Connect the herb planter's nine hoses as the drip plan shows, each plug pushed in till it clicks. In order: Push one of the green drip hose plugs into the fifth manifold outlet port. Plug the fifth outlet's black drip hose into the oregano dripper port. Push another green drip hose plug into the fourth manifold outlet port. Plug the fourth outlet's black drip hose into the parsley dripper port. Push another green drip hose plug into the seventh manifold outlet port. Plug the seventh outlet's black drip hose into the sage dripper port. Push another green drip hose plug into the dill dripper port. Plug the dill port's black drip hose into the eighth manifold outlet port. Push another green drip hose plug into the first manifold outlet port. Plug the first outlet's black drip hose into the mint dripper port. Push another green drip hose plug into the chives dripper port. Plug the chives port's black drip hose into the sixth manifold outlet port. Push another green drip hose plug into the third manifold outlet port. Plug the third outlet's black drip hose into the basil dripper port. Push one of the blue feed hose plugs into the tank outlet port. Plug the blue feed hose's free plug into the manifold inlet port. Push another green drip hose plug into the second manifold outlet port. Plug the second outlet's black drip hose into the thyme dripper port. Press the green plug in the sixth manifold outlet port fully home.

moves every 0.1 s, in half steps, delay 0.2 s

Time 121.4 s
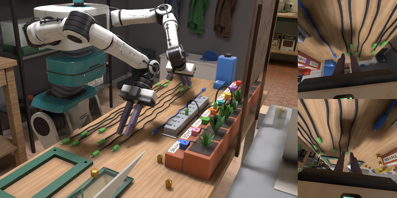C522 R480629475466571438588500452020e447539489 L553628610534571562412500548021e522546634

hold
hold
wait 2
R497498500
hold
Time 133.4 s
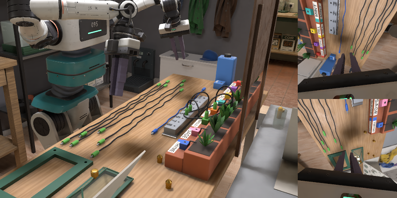C522 R475591470488592463565479427020e411525473 L540591591527592530404521520021e517523646

R479590491489484527500e549530506 L500592516529518502500
R479584494487484526500e552534508 L499586514529516502500
R481580495487484526500e553534511 L499578514529516502500
R484568495490486523500e547534512 L500566513524514501500
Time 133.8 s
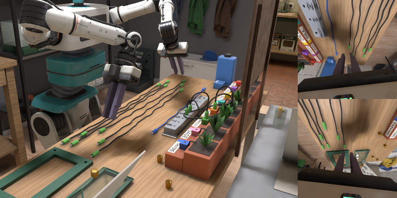C522 R468613467473582449579489440020e424532475 L540613596530582549408511539021e519535632

R487554494492488519500e539528513 L500554510522512502500
R490536497494490513500 L499536507514510501500
R494520498497494508500 L499520504508506499500
R497508500 L500508503
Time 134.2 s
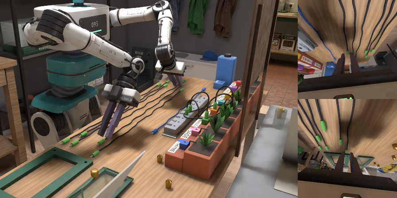C522 R465627466465572440586499449020e433538478 L540627598534572560413501549021e518543624

hold
R500500500500500500500
hold
hold
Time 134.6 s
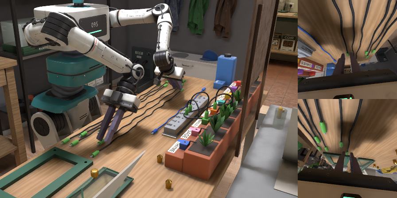C522 R464629466465571439587500450020e433539478 L540629599536571561413500550021e518544623

R495504491 L507506513
R487510477e481514485 L515512527500500503500
R484514472e473526479 L518514529
R484514472 L517514526
R484518475 L515518527
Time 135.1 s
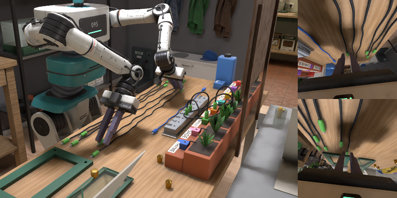C522 R463630464465571439587500450020e431540476 L542630602535571561413500550021e519544625

R488520480 L513520523
R493516487 L509516515
R496508492e494514495 L503508505
L500502503
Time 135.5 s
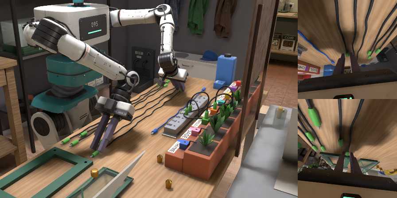C522 R460634458464571439587500450020e427544473 L545634608535571561413499550021e521546630

R498502499
L500500500
hold
R500500500500500500480 L501500498500498500480
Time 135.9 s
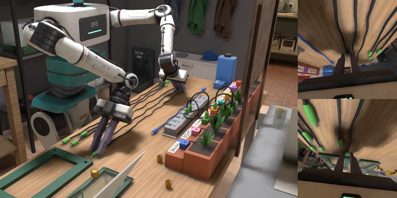C522 R459635457465571439587500450020e426545473 L545635608535571561413499550021e521546630

hold
hold
hold
hold
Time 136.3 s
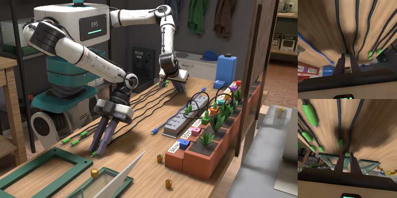C522 R459635457465571439587500450016e426545473 L546635608534571562413499549013e521546630

hold
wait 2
R500490503501502498500 L497492500498500499500
R499480504502504494500 L494480498494498498500
R498462509504506488500 L489462494488494499500
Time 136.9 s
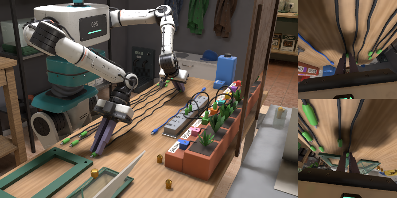C522 R459634457465571439586500450011e426545472 L545634608535571561413500549012e521546630

R497446510508510483500 L486446492483490499500
R496432515510512480500 L481430488477486500500e498448542
R498422516510514480500 L480422484476484499500
R499416517509516479500 L479416481476484499500
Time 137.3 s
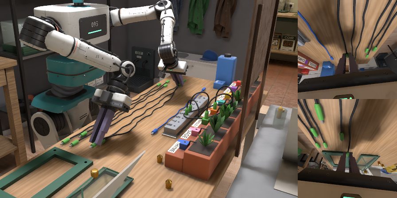C522 R459625459469577444583494445011e419541470 L543625606533577555411506545012e521541635

R504414518510516477500 L480414477476486499500
R507412521510514477500e456470501 L478412470476486499500
R510410520510516477500e462470503 L477410464476484499500
R517412521511516476500e471476505 L477412459473484499500
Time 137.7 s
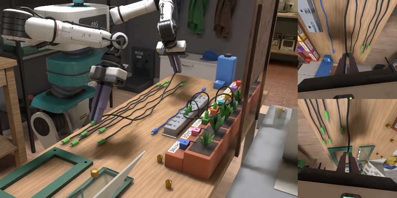C522 R460604464479587455574484434011e404534469 L538604601528587541406516531012e519527646

R522420520513516477500e481480505 L479420453473484499500
R539436518511516476500e495482506 L477436439473484499500
R556456516513516474500e509484507 L477454423471484498500e487476477
R572474516513516474500 L478474409471484498500e489484466
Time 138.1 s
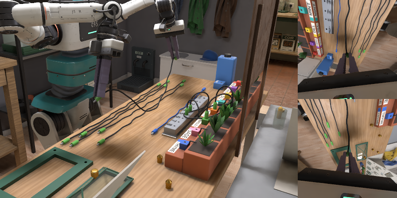C522 R464587468489593464563478425011e399530469 L534588592525593527404521517012e516521648

R583486514511516473500 L476488397470484496500e492494455
R589494514512516471500 L479494391470482496500e492500453
R590494515514516470500 L479492391468482498500e490500451
R589492514514516470500 L477492390467484497500e490502454
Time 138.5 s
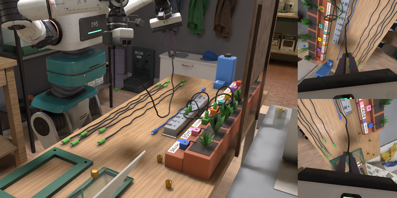C522 R480582472504596473548475416011e404527471 L528582571525596510403526499012e514518641

R590490512511516470500 L479492391467484497500e487502454
R591492513511518470500 L479490391467484497500e484502452
R591492513512518471500 L479490391467484497500e483504451
R590490512512516471500 L479490391468484498500e481506450
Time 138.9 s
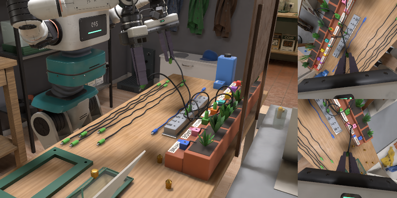C522 R502580475524595482529475407011e413527473 L523580544528595488406525478012e510518627

R588490511512516469500 L482492394468484498500e478506450
R582498509512516469500 L487502403468484495500
R573510504512516471500 L494516417468484495500
R559526496511516473500 L507538439470484496500
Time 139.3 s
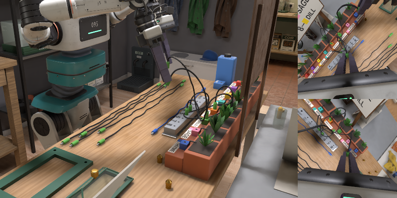C522 R519578478539591487514480403011e419528474 L519579523531591473409520463012e506519618

R547540492511516473500 L518560458470484496500
R537550488511514473500 L525572471470486496500
R530556485511514473500e482534484 L528580481471486498500e522534507
R528558484510514475500 L528582484474486497500e517536501
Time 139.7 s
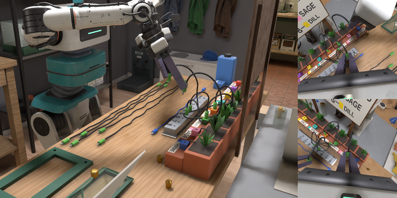C522 R532585477555583489498488401011e421533473 L521588511538582458416513448012e506524613

R528558484510514477500 L528580484476486499500e515546494
R526558487509512482500 L524574483480490500500e512550491
R523554490506508487500 L520566485486492499500e507548488
R518546494502504491500 L516554490491496498500e504540488
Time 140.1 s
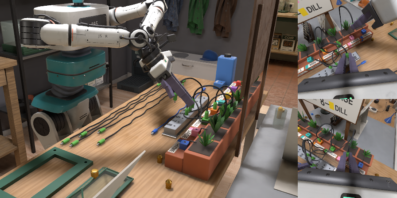C522 R539599473568572488485498401011e419543470 L528608507545572446422502437012e511536613

R514540496 L510544490
R510528497 L505530494
R506518499 L504516495
L503506500
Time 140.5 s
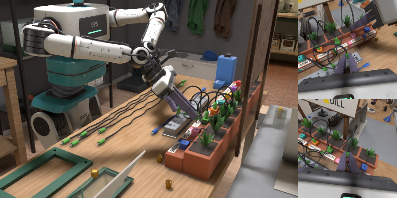C522 R542608472571569488483500401011e420547470 L531617504546569445423500436012e512542611

R500502500 L502502501
hold
hold
hold
R498508499 L502508501500498500500
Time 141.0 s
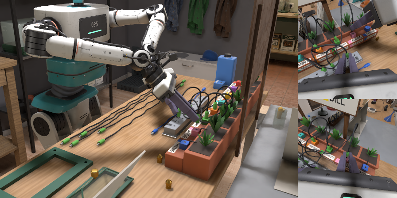C522 R542609472571569488483500401011e421548470 L531619504546569445423500436012e512544610

R498518499501500498500 L503516502
R498520499 L502520501498498499500
R500518500 L502520501
R500522500 L499524502502500501500
R500528500500500503500 L500526500505500504500
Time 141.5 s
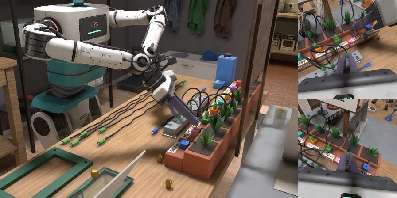C522 R542612472571569488483500401011e421550470 L531621505547569445424500435012e512546610

R500538500501500506500 L499538502506500505500
R500544500501500508500 L499544502506500505500e495514491
R498542499 L499542502
R496540499503500510500
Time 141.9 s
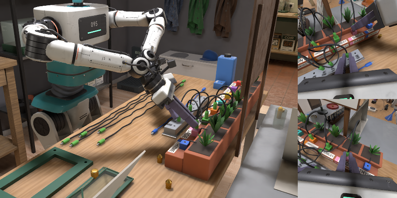C522 R542615472572569488483500401012e422551470 L531624504547569445424500435012e512548609

hold
hold
L500538503508500506500
L500540503
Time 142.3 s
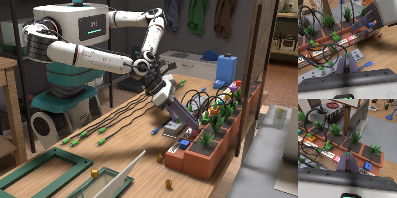C522 R542616472571569488483500401011e423552470 L531625504547569445424500435012e511548608

L500544503
hold
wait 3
R498518499502500504500 L499524502505500504500
R500504500500500500510 L500506500502500501510
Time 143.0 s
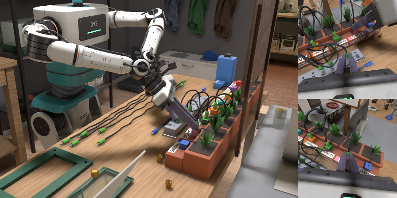C522 R542616472571569488483500401011e423552470 L531625504548568445424500435012e511549608

R500502500500500500509 L500502500502500501508
hold
R500500500
hold
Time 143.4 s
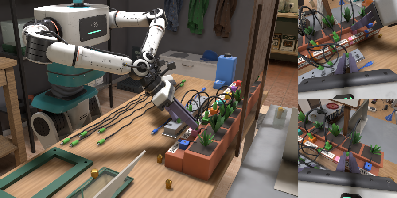C522 R542616472572568487483500401022e422552470 L531625504548568444424500435012e512549609

hold
L497498500
R494494501 L496492505
R486484502e490482497 L493484509
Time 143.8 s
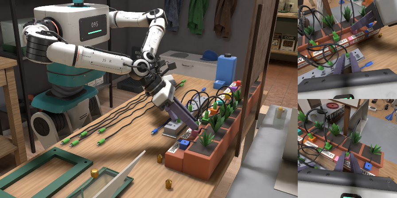C522 R542616472572569488483500401020e422552470 L531626504548569445424500435020e512548609

R473470505e475476493 L484470520
R464456507e463480489 L475458529e507460523
R455444508 L470444535e506450528
R451438510500500503500 L467436538e504446531
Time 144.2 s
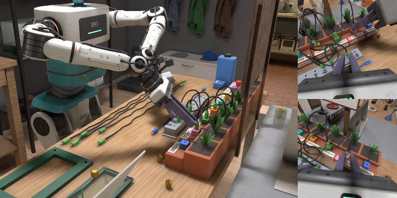C522 R538611473572569488483500401020e416548468 L529621508548568445424500435020e513543613

R454436510498496506500 L469430536506504499500e499442530
R463432509494494511500 L475422529512506501500e492438527
R474430507492490517500 L481414521519508502500e484436520
R482430506491486524500 L484408513526514503500e477438513
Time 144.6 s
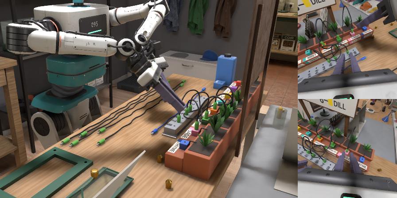C522 R529599475571570488484499401020e408544467 L522608515547569445423501436020e513533618

R485430506489484527500 L490402510529516502500
R484432508489484527500 L492406514529516502500
R478448508488484529500 L498426532530516504500
R468464508488484529500 L506448551530516504500
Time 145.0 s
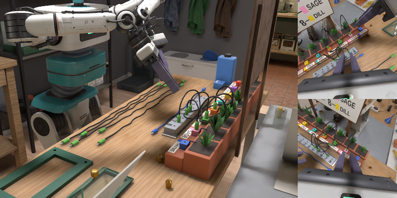C522 R524582476558580489496489401020e412533470 L519585519540580455417512446020e508518621

R457486509488482529500 L517474572532518502500
R447502509485482529500 L524498593533518503500e513492541
R441512510484482530500 L528512603533518503500e516496548
R440516511486482530500 L531516609534518502500e516500551
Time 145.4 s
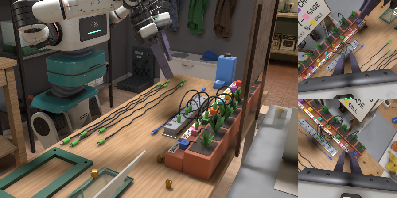C522 R517575478544589488511481402020e415529473 L520575529534588468411519459020e508516625

R440518509488482531500 L532516612534518502500e516504548
R438516507486482530500 L533516610534518502500e514504547
R438514507485482532500 L533516610536518503500e511504544
R438514507485482532500 L532516612536518503500e508504542
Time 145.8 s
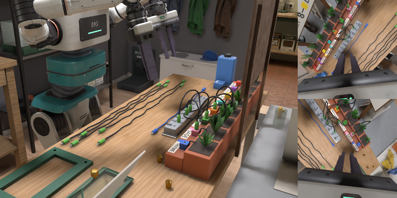C522 R504578480525595482529475408020e415526474 L526578553529595486406525478020e512516637

R440514509486482530500 L532514612534516502500e507504543
R440512509486484530500 L532514612534516502500e507506543
R440514509488484531500 L533516607534518502500e505506539
R443522508488482531500 L532522602533518503500e504510534
